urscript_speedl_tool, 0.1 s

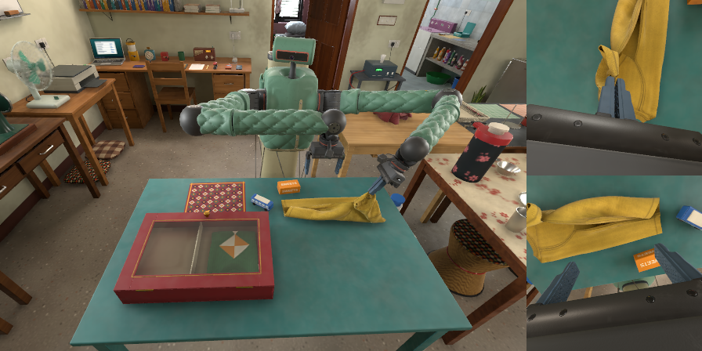R 247 591 766, 0 100 0, -100 0 -5, 110. L 443 640 709, -44 90 -6, 5 9 99, 3. Base. Camera 813, 2 63 78, 100 -3 0

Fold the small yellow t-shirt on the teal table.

speedl(in_tool([-0.004, 0.001, -0.003, 0.00, 0.00, 0.00]), a=5) # right
rq_move(0) # right
speedl(in_tool([0.003, -0.121, -0.009, -0.17, 0.01, -0.65]), a=5) # left
rq_move(255) # left
set_base([0.000, 0.000, 0.00])
